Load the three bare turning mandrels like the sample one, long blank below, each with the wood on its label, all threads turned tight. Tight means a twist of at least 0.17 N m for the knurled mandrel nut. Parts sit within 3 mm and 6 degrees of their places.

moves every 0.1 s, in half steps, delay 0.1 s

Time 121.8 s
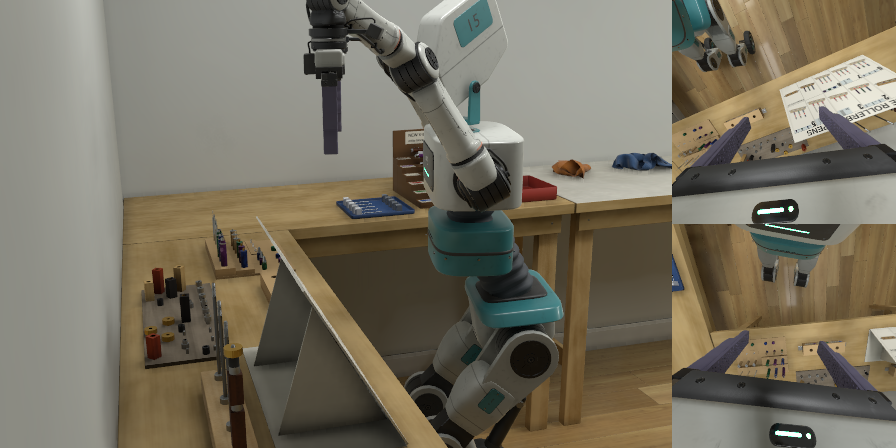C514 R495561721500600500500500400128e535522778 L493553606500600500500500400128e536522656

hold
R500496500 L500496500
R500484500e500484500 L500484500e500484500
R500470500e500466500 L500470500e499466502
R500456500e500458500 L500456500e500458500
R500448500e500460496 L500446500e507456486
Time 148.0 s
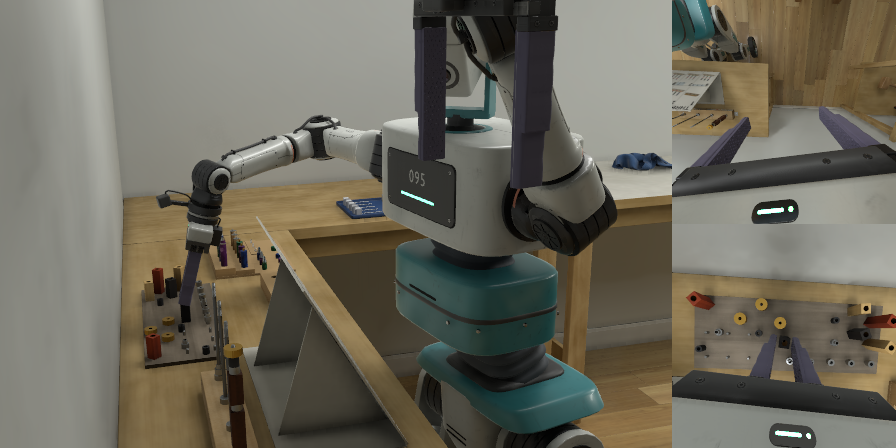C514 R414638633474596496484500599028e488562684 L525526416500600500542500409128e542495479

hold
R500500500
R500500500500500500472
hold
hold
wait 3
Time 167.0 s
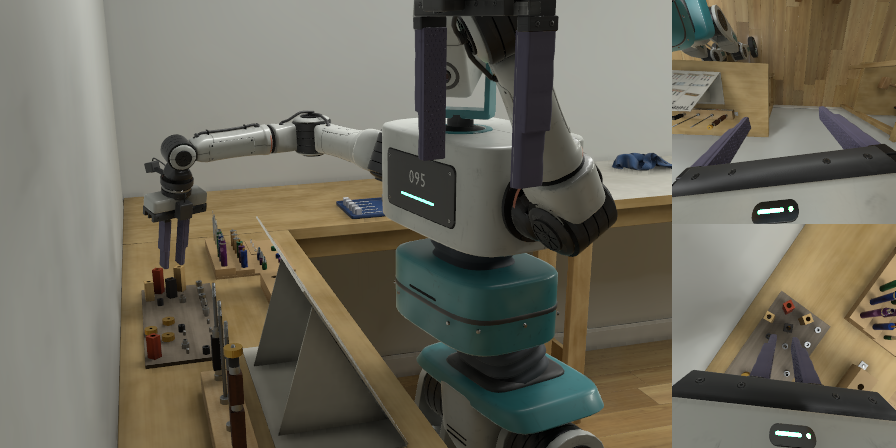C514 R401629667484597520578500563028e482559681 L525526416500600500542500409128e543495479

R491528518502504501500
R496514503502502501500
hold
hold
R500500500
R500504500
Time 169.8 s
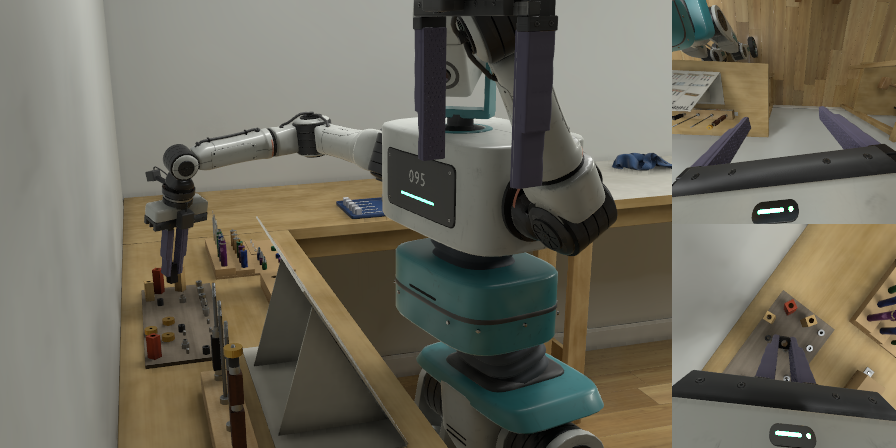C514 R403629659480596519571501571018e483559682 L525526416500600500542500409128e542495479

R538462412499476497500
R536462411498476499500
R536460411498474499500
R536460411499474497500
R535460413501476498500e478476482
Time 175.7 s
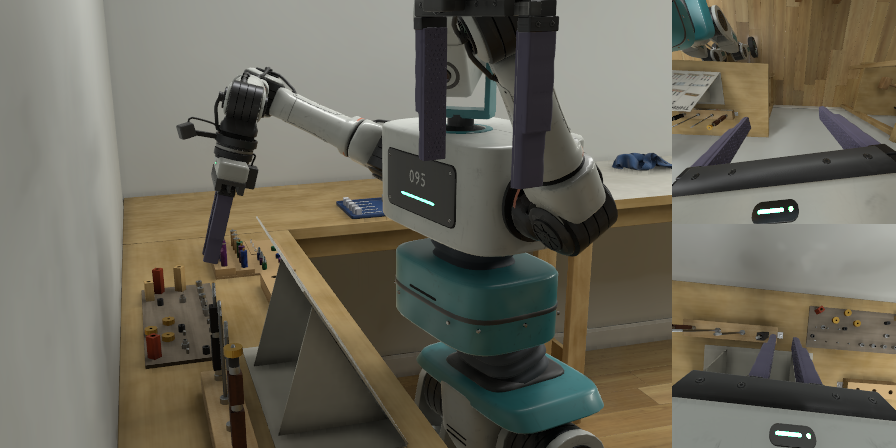C514 R439594570474596495484500599029e459534651 L525526416500600500542500409128e543495479

R479538595500514500500e535546581
R479542595502512501500e541546574
R479542595502512501500
R479544595502514501497
R479544595501514498500
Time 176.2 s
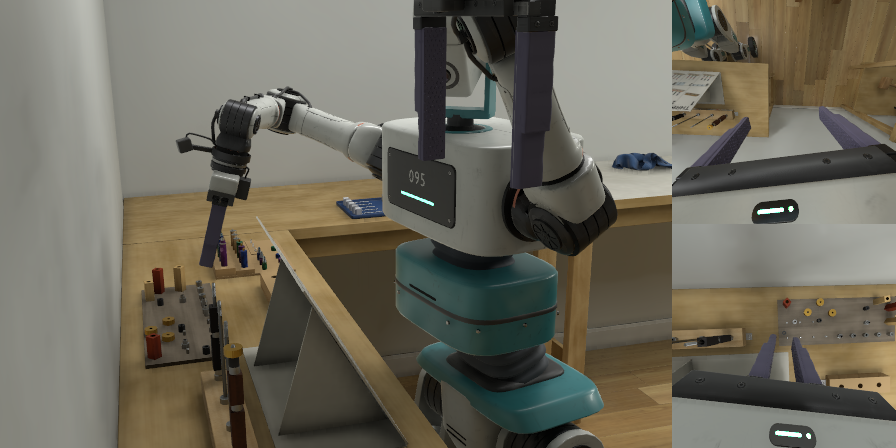C514 R433605597473596498496501600029e472548672 L525526416500600500542500409128e543495479

R478544592501514498500
R478544592502514501500
R477544594502514501500
R477542594502512501500
R479544595502512501500
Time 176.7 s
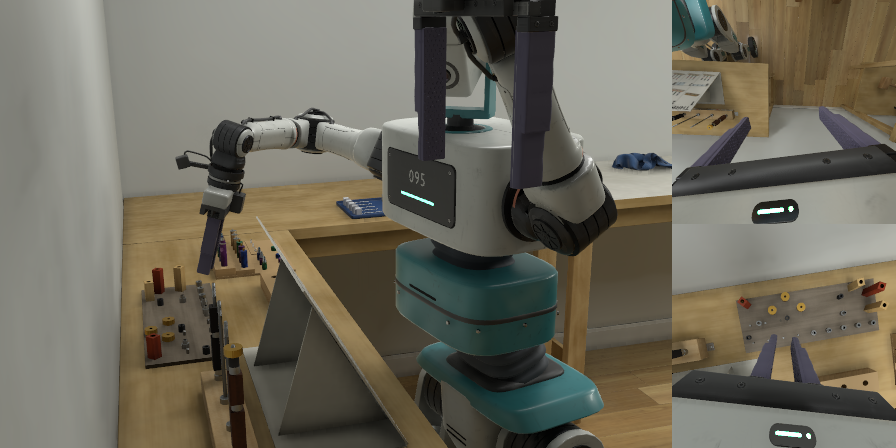C514 R428617622474596502509500600026e488561684 L525526416500600500542500409128e543495479

R480544593500514500500
R478542592500514500500e549530518
R477542594502514501500
R478544592502512501500
R480546588502512501500
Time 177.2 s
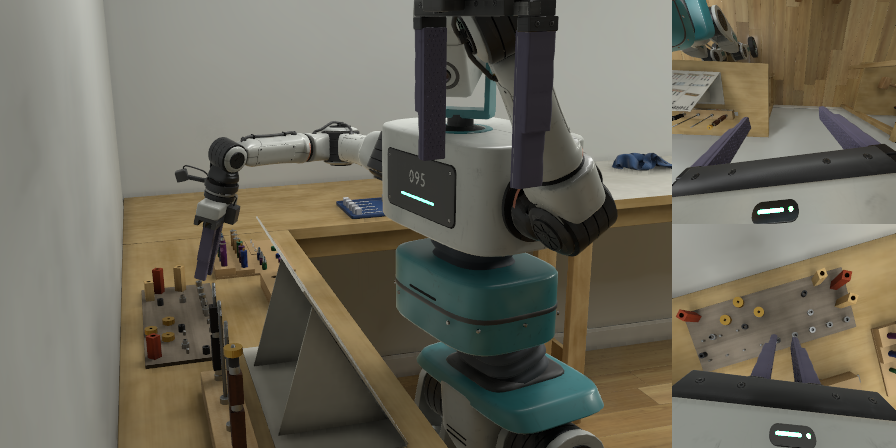C514 R422629648474596505521500598026e500567689 L525526416500600500542500409128e543495479

R483542574500512500500
R491538545
R495528518501502503500
R500514504
hold
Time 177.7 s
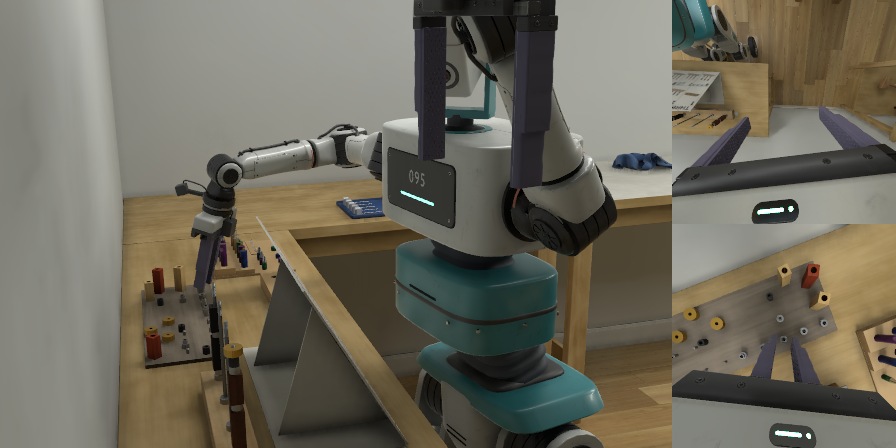C514 R419639662474596507527500596026e503568690 L525526416500600500542500409128e543495479

hold
hold
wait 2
R498500499
R499500497
hold
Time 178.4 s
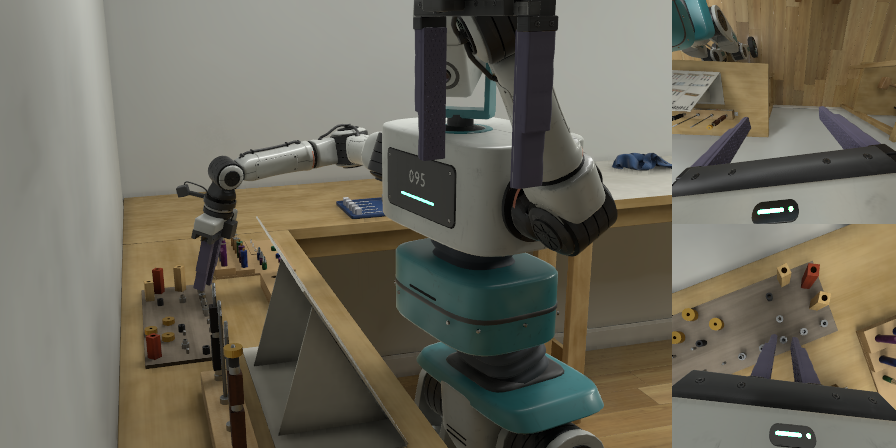C514 R419639661474596507527500596026e503568690 L525526416500600500542500409128e543495479

hold
hold
R497510501e496506498
R496522500
R497526501
R499526502
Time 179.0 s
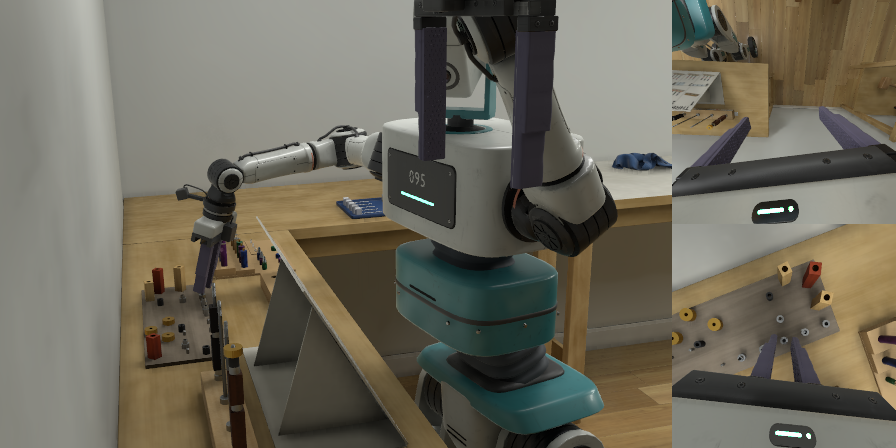C514 R418642661474596507527500596026e502568690 L525526416500600500542500409128e543495479

R500516500
hold
hold
R500500500500500500474
hold
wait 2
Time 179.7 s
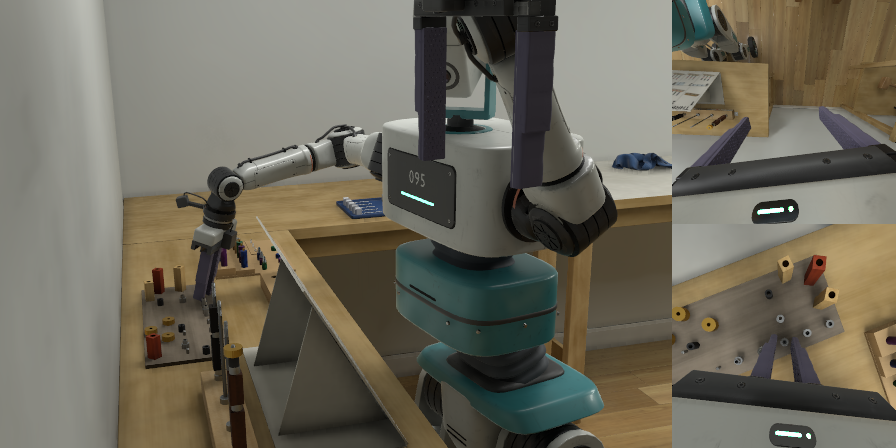C514 R418645661474596507527500596026e502568690 L525526416500600500542500409128e543495479

hold
hold
R500496500
R500482500
R502464496
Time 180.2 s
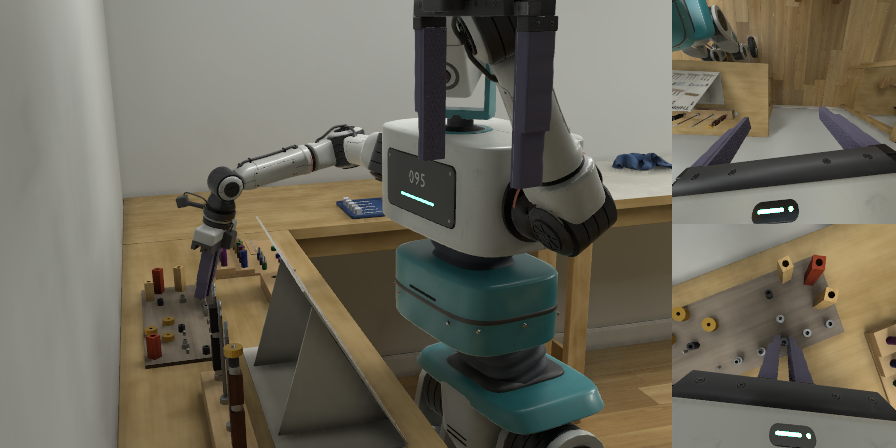C514 R418644661474596507527500596014e502568690 L525526416500600500542500409128e543495479

R507446472501496498500
R515436445501492498500
R520440420500490500500
R525448407500488500500
R526452404501486498500
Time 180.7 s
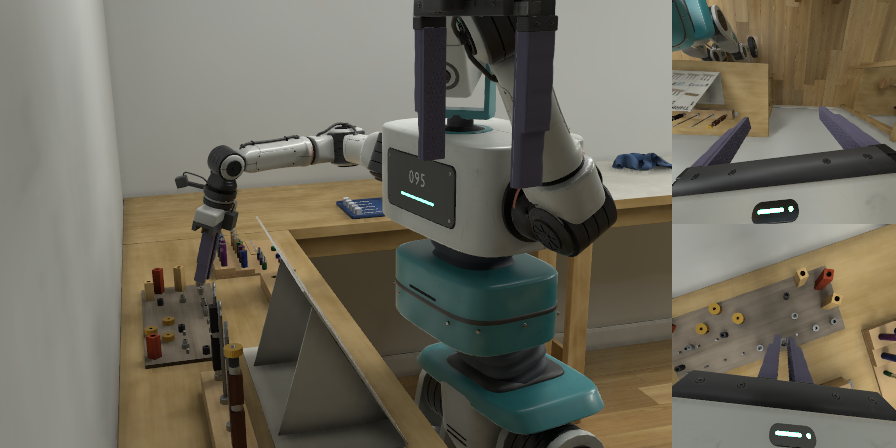C514 R422630648473596506521500598014e499566689 L525526416500600500542500409128e543495479

R526454404499486497500
R525454403498486499500
R526452401498486499500
R526452404498486499500
R526452404498486499500e439456460 Le500498500
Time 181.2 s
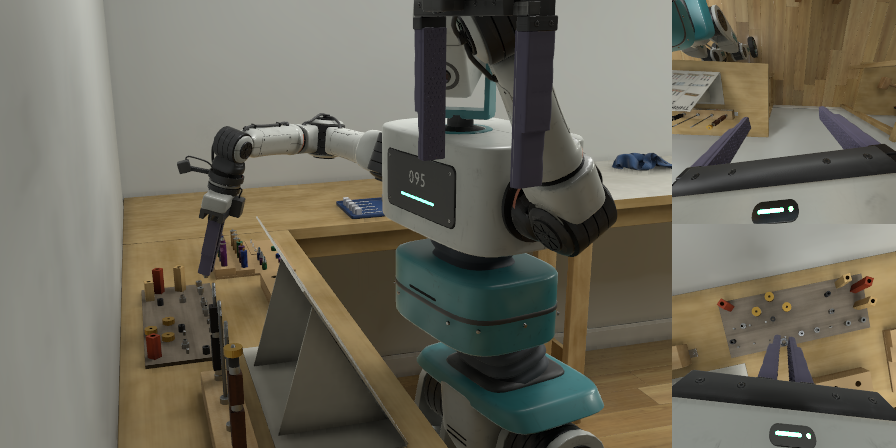C514 R429616621473596503508500600014e484559682 L525526416500600500542500409128e543495479

R525454403498486499500
R525452403500486500500
R527454402500486500500
R526452404498486499500
R525454403498486499500e454440427
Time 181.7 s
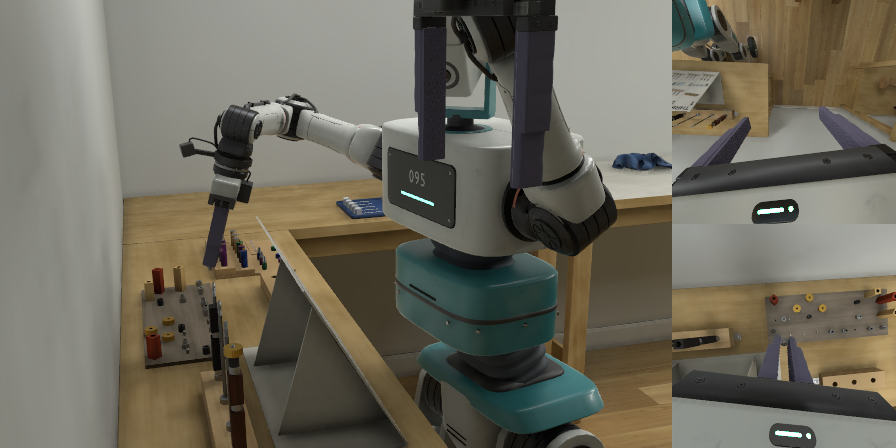C514 R436603594473596499495499600014e467544666 L525526416500600500542500409128e543495479

R526456401498486499500
R526462399498486499500
R527472397498486499500
R527482397500486500500e472460405
R526492401500488500500e479466409
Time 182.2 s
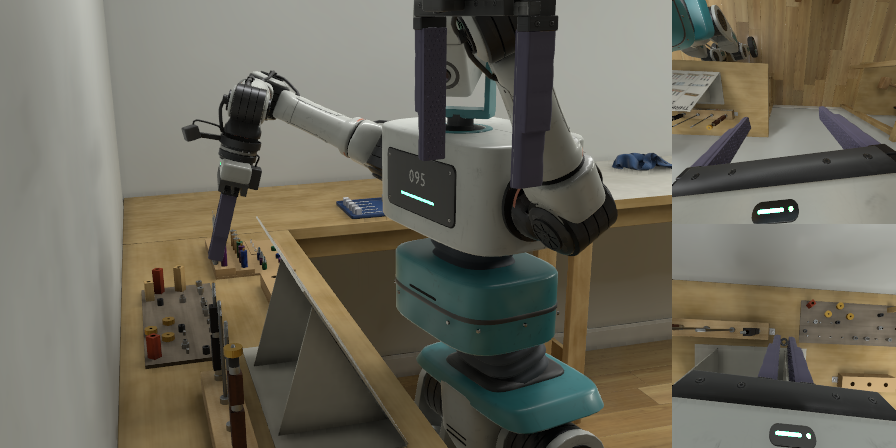C514 R443593567474596496482499598014e457530642 L525526416500600500542500409128e543495479

R521498423497490501500e487480433
R514502451497492501500
R505502478
hold
hold
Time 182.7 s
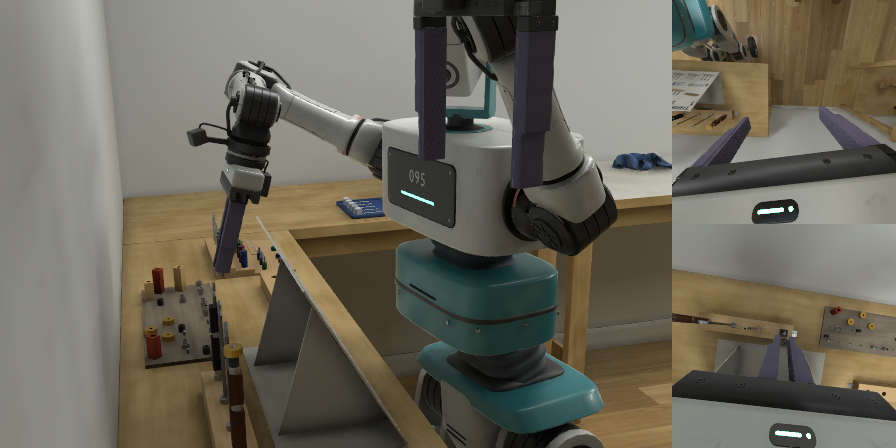C514 R447593552474596494475500597014e455527631 L525526416500600500542500409128e542495479

hold
hold
hold
R499500502
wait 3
R488500496
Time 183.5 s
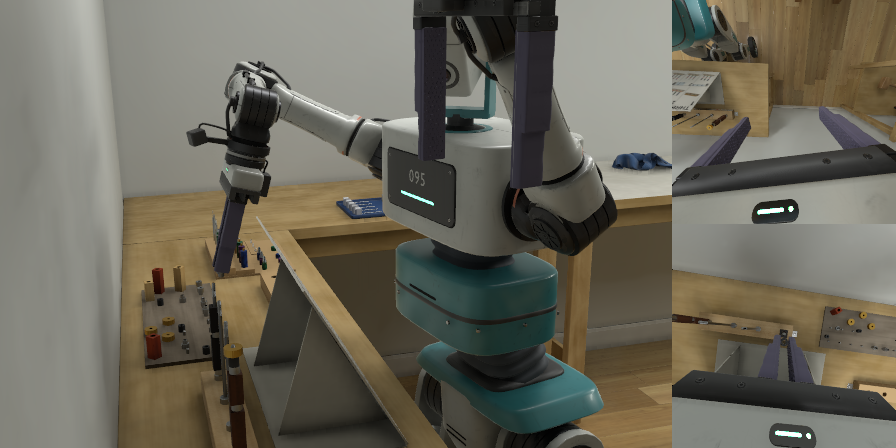C514 R447593552474596493475500597014e455528631 L525526416500600500542500409128e542495479

R476500495
R482504495
R494508499
R500514500
R500524500
